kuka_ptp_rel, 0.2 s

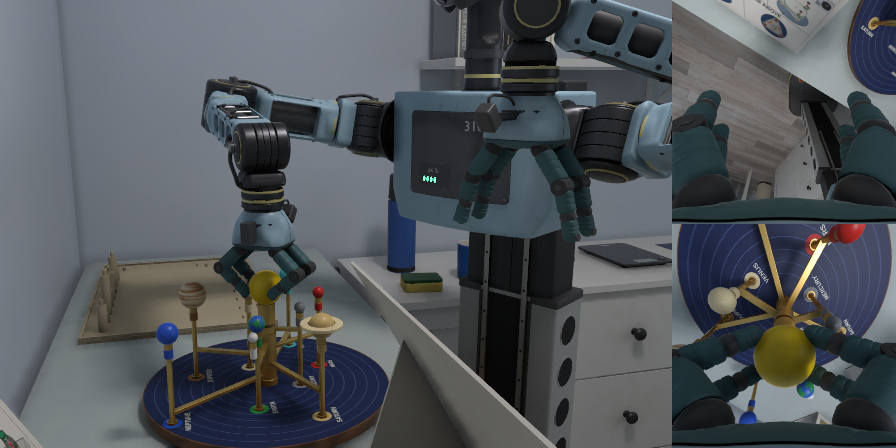R joints 102 32 -104 102 99 -81 -45, 454 -90 148, -1 0 -100, -39 92 0, 29, tips 19 -23 109, 19 23 110, -19 22 109, -19 -22 110. L joints 113 69 -85 120 -68 109 -35, 371 263 307, 0 0 -100, 0 -100 0, 112, tips 19 66 131, 19 -66 131, -19 -66 131, -19 66 131. Torso joints 721. Base. Camera 1007 615 448, -69 -70 -21, -71 70 0

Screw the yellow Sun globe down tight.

R: PTP_REL {A1 0.24, A2 0.05, A3 -0.30, A4 0.12, A5 0.21, A6 0.27, A7 24.37}
R: GRIP(14.8)
